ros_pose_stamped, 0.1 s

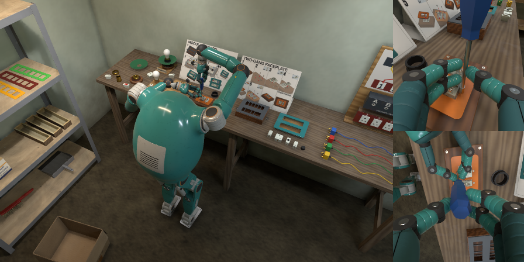R 449 57 1038, 3 1 -100, 100 -3 3, 12, tips 0 -15 144, 12 17 146, -12 12 146. L 457 75 914, 37 -87 -33, -92 -39 -1, 3, tips 0 18 145, 12 -3 145, -12 -3 145. Base. Camera -874 -666 2171, 59 34 -73, 50 -87 0
right_pose: {position: {x: 0.4493, y: 0.0566, z: 1.0377}, orientation: {x: 0.717, y: 0.697, z: 0.016, w: 0.008}}
right_gripper: {position: 0.0118}
right_thumb: {thumb_x: 0.0000, thumb_y: -0.0146, thumb_z: 0.1444}
right_index: {index_x: 0.0115, index_y: 0.0170, index_z: 0.1459}
right_middle: {middle_x: -0.0115, middle_y: 0.0116, middle_z: 0.1461}
left_pose: {position: {x: 0.4569, y: 0.0747, z: 0.9145}, orientation: {x: 0.679, y: -0.452, z: 0.484, w: 0.317}}
left_gripper: {position: 0.0034}
left_thumb: {thumb_x: 0.0000, thumb_y: 0.0176, thumb_z: 0.1454}
left_index: {index_x: 0.0115, index_y: -0.0030, index_z: 0.1447}
left_middle: {middle_x: -0.0115, middle_y: -0.0029, middle_z: 0.1447}
base: {forward: 0.0000, left: 0.0000, turn_left: 0.000}

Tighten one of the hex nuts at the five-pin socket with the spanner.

right_pose: {position: {x: 0.4493, y: 0.0566, z: 1.0357}, orientation: {x: 0.750, y: 0.661, z: 0.015, w: 0.009}}
right_gripper: {position: 0.0000}
right_thumb: {thumb_x: 0.0000, thumb_y: 0.0019, thumb_z: 0.1367}
right_index: {index_x: 0.0115, index_y: -0.0008, index_z: 0.1385}
right_middle: {middle_x: -0.0115, middle_y: 0.0008, middle_z: 0.1413}
left_pose: {position: {x: 0.4601, y: 0.0747, z: 0.9144}, orientation: {x: 0.680, y: -0.450, z: 0.486, w: 0.315}}
left_gripper: {position: 0.0000}
left_thumb: {thumb_x: 0.0000, thumb_y: 0.0114, thumb_z: 0.1432}
left_index: {index_x: 0.0115, index_y: -0.0032, index_z: 0.1447}
left_middle: {middle_x: -0.0115, middle_y: -0.0030, middle_z: 0.1446}
base: {forward: -0.0001, left: -0.0002, turn_left: 0.000}
